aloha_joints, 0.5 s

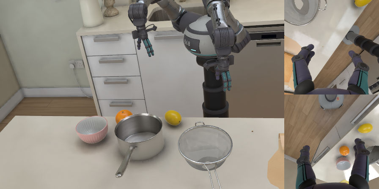R joints 146 -3 42 71 -20 -81 -50, 343 -18 252, 0 0 -100, 0 100 0, 83, tips 0 -50 96, 8 49 97, -8 49 97. L joints 154 0 -51 97 25 -70 13, 268 369 217, 2 -7 -100, -33 -94 6, 67, tips 0 40 96, 8 -39 97, -8 -39 97. Torso joints 373. Camera 990 1201 851, -38 -78 -50, -84 51 -15
[2.683, 0.006, -0.895, 1.691, 0.433, -1.220, 0.222, 0.81, 0.000, 0.040, 0.096, 0.008, -0.039, 0.097, -0.008, -0.039, 0.097, 2.555, -0.046, 0.727, 1.241, -0.350, -1.422, -0.864, 1.00, 0.000, -0.050, 0.096, 0.008, 0.049, 0.097, -0.008, 0.049, 0.097, 0.373]

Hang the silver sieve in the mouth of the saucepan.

[2.572, 0.404, -0.708, 1.362, 0.281, -1.214, -0.284, 0.50, 0.000, 0.027, 0.096, 0.008, -0.025, 0.097, -0.008, -0.025, 0.097, 2.509, 0.186, 0.581, 1.338, -0.479, -1.349, -1.055, 1.00, 0.000, -0.050, 0.096, 0.008, 0.049, 0.097, -0.008, 0.049, 0.097, 0.373]
